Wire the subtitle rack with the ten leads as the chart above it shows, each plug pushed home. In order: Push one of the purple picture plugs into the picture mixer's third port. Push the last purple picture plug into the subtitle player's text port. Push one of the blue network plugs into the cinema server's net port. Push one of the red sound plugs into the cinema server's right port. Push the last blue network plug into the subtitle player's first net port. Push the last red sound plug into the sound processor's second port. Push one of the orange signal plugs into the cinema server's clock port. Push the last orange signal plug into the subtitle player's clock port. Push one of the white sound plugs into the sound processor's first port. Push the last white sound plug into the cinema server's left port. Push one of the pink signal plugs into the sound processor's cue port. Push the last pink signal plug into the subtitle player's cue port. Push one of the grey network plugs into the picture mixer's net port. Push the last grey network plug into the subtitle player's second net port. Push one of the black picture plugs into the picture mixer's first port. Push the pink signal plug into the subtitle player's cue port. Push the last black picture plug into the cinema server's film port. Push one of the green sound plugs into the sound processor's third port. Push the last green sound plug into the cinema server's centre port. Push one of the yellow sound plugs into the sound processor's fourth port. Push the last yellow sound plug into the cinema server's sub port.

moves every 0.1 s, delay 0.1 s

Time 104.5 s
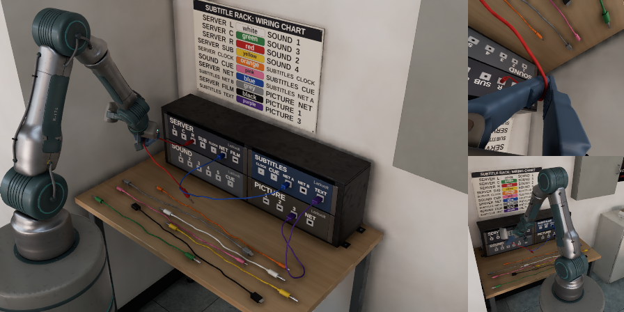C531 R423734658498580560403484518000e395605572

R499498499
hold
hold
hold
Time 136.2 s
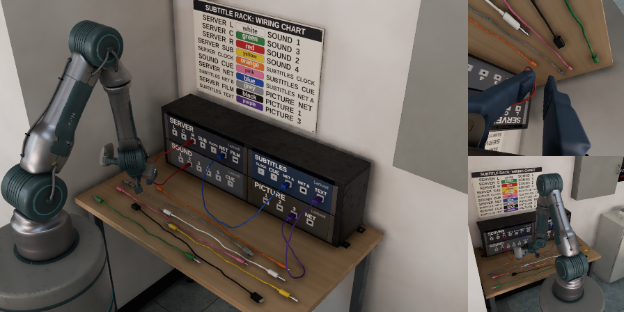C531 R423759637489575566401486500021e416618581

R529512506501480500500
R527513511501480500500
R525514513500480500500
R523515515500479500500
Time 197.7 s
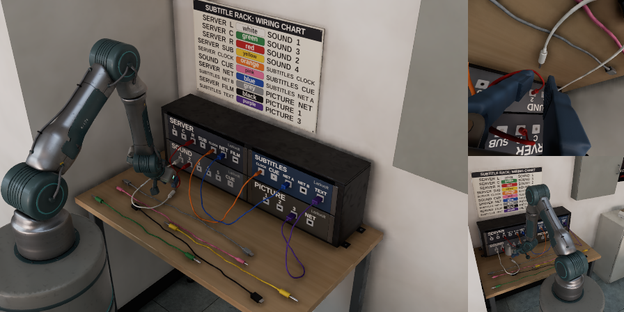C531 R439776661514571569408484535023e419636601

R502527506517504493500
R502522503516504493500
R500519499510502495500
R500517499
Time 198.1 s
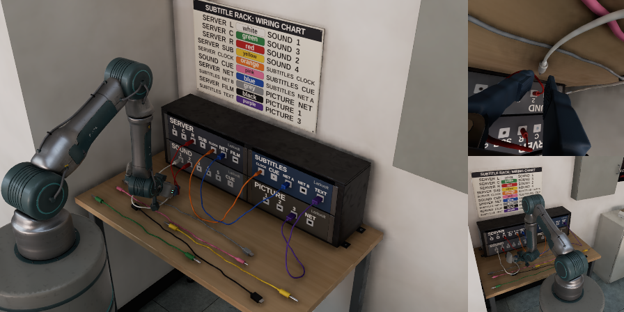C531 R440785663522556580408485536023e424652609

R500511499
R499506499
hold
hold
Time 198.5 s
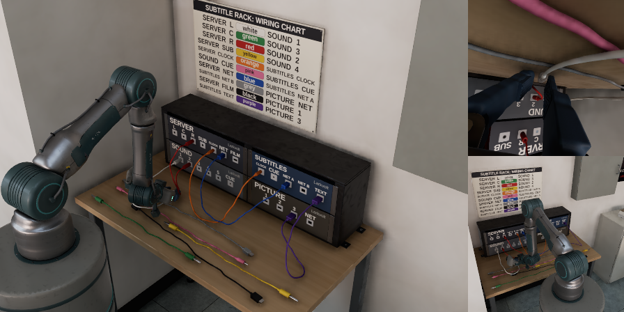C531 R440789663523554581408486535023e426659612

hold
R499501499500500501486
hold
hold
hold
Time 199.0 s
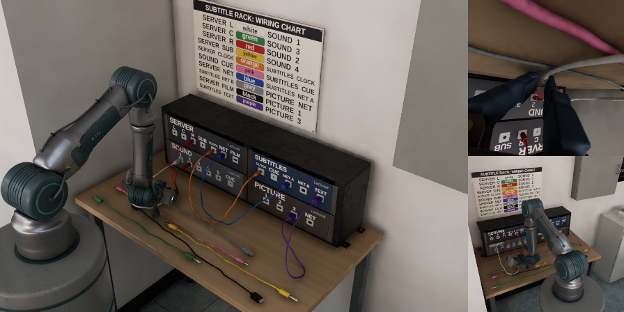C531 R440789662522554581408485535013e427659612

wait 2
R498493500
R498486500
R499484500
R499488499
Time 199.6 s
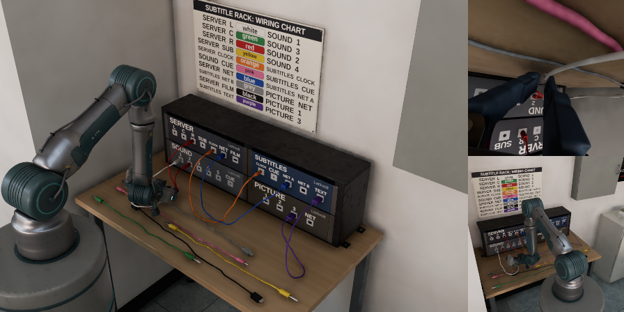C531 R440786663522554581408485535013e426655611

R500493499
hold
hold
hold
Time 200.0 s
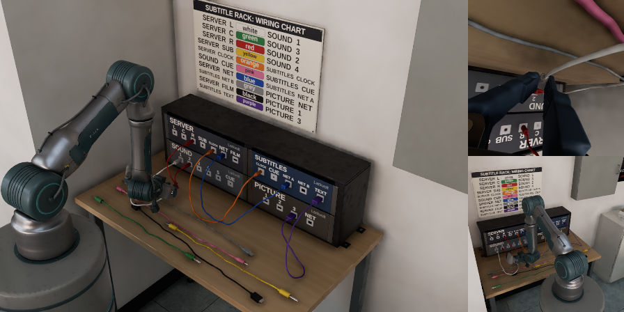C531 R440784662522554581408485535013e425654610

R492493481
R485487463
R481482451
R483480455500501500500
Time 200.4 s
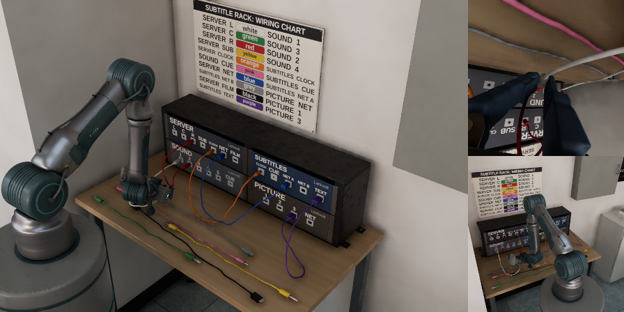C531 R436780651522554581408485536014e427651607

R490475473500503500500
R496469494500504500500
R500459513500505499500
R501452524500506499500
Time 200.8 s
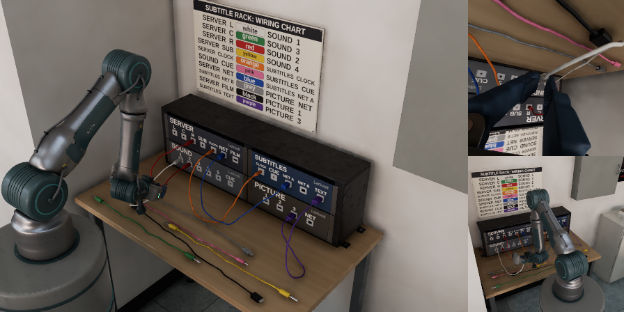C531 R433768646526554580410485540013e421639602

R500451534500507500500
R499455540500507500500
R497462547500507500500
R495469550500506500500
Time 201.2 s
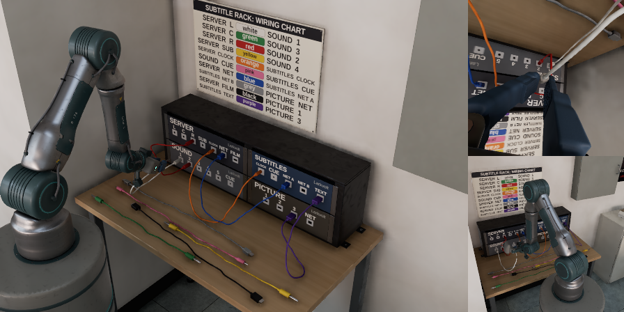C531 R434752659533554577413485548013e407625597

R491479554500506500500
R489488555501506500500
R490500556501506500500
R496508553500506500500
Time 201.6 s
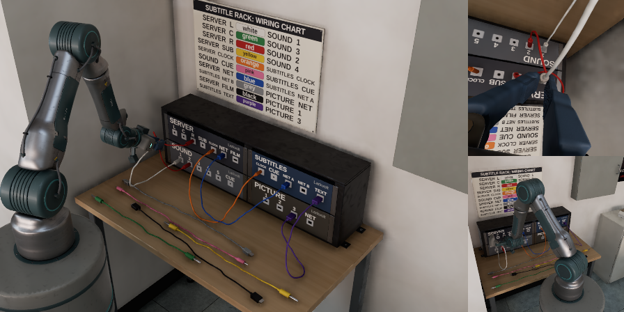C531 R430746684541554573419485556013e392623601

R504510542500505500500
R511507529500504500500
R510503513
R506500503501501499500
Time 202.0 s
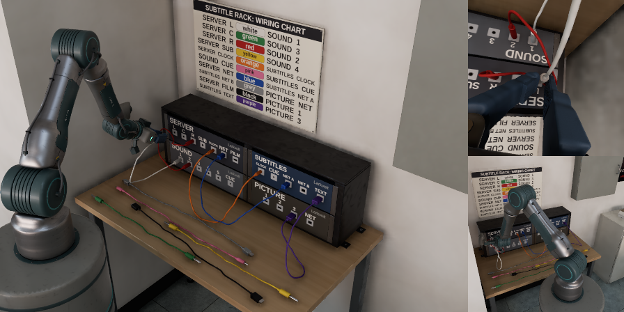C531 R433750698545555570422486561013e391630609

hold
R500499498
hold
hold
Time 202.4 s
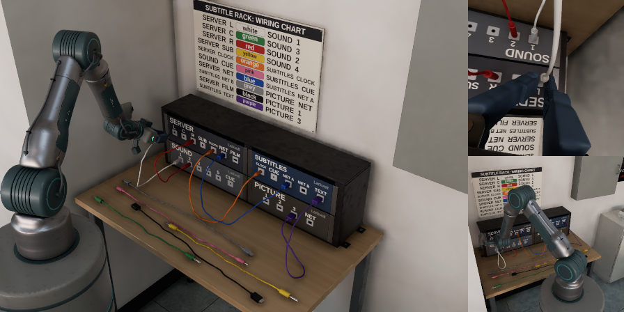C531 R433750698546554571422486561013e391630609

hold
hold
hold
hold
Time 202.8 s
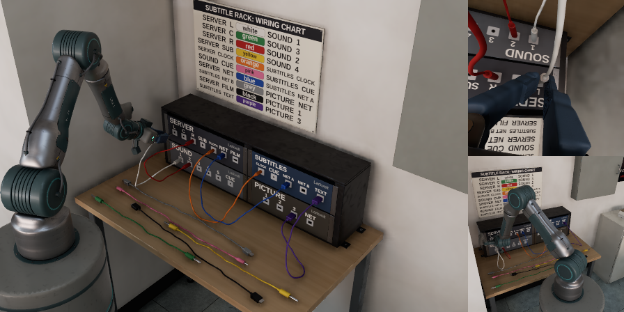C531 R433750698546554571422486561013e391630609

hold
hold
hold
hold
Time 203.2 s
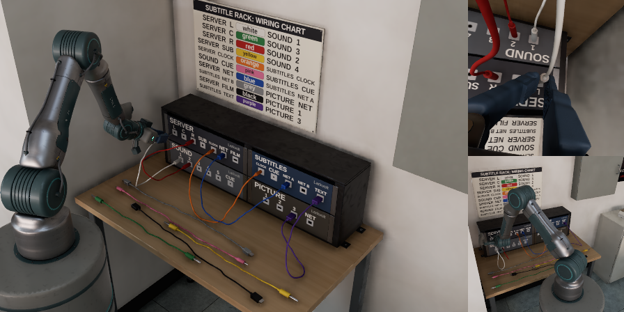C531 R433750698546554571422486561013e391630609

hold
hold
hold
hold
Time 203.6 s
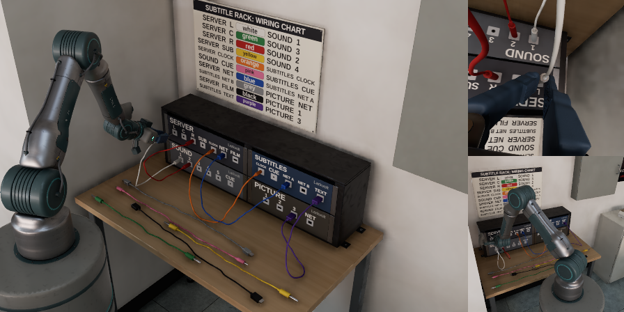C531 R433750698546554571422486561013e391630609

hold
hold
hold
hold
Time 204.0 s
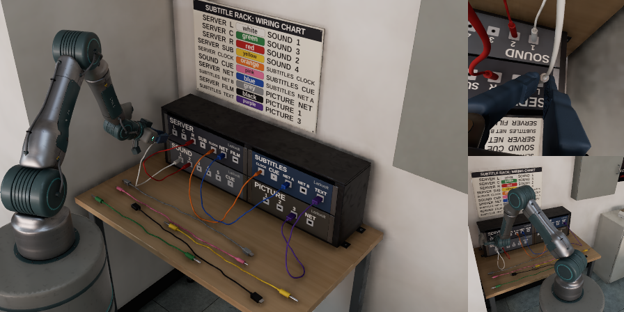C531 R433750698546554571422486561013e391630609

hold
R503498500
R505498500
R506498502
R504499503
R504499504
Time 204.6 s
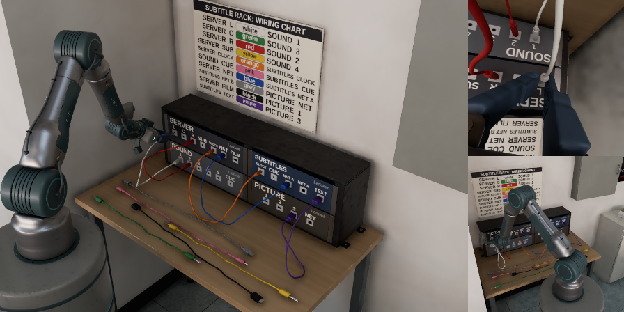C531 R435749699546554571422486561013e392631609

R504499503
R504498503
R504498503
R504498503
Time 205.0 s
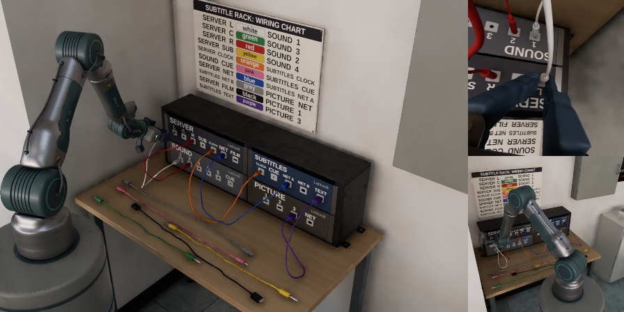C531 R436749701546554571422486561013e393631610

hold
hold
hold
hold
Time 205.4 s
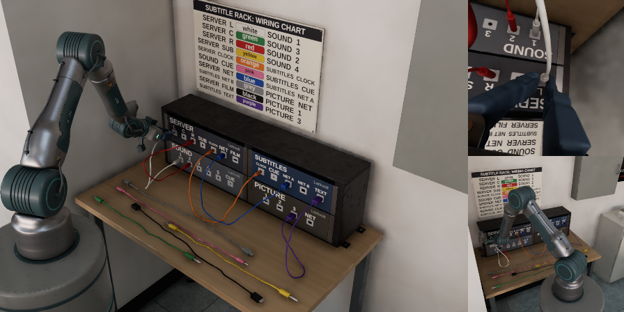C531 R437750702546554571422486561013e393632610

R502498500
R504498502
R505498504
R506498505
R507498506
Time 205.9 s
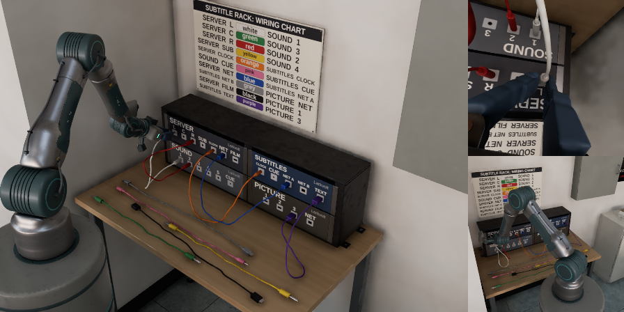C531 R438750702546554570422486561013e394632610

R507498505
R506497505
R508497507
R509497508
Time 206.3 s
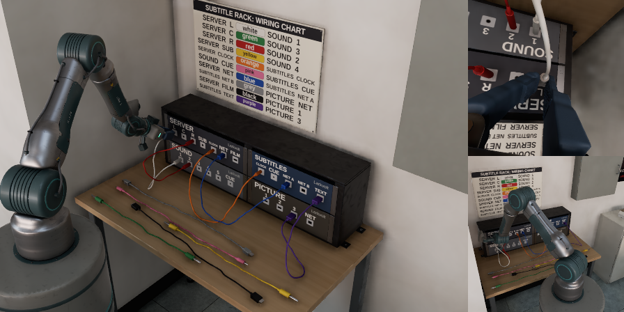C531 R439750704546555570422486561013e394633610

R509496509
R509496508
hold
R506496504
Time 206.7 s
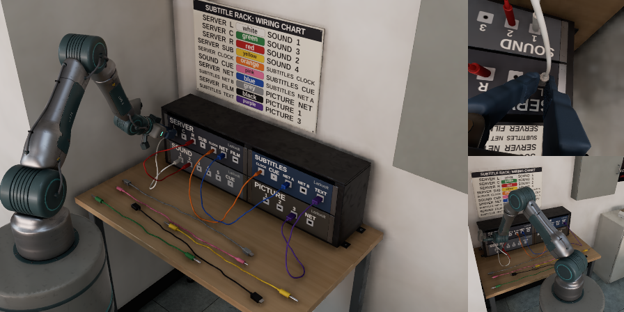C531 R440750706545555570422486561013e395634611

R505497503501500499490
hold
hold
hold
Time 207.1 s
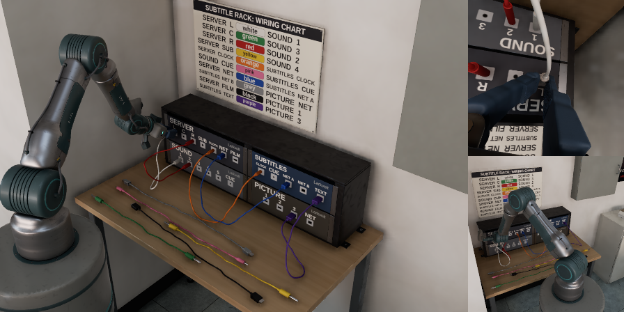C531 R441750706545555570422486561013e395634611

hold
R502497501501500499510
R500498500
R499498499
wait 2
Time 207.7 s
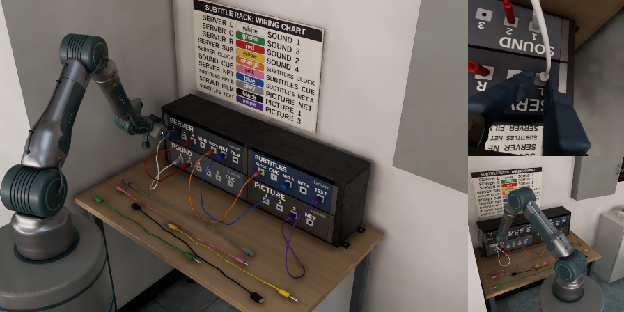C531 R441750706546554570422486561023e395634611

R498497497
R491492490
R482486480
R473479469
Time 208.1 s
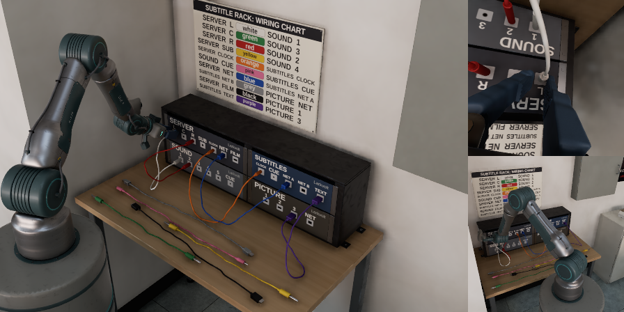C531 R438748704546554570422486561023e393630609

R472476462500501500500
R486482454499507501500
R505491449499512502497
R520500447498516502500
